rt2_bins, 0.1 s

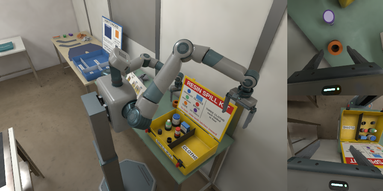R 541 -479 1346, 0 0 -100, 0 100 0, 128. L 679 183 939, 0 0 -100, -94 33 0, 100. Base. Camera -215 -876 2094, 35 70 -63, 88 -48 -4

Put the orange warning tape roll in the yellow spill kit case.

0 128 128 128 128 128 128 0 128 128 118 128 128 128 56 128 128 128
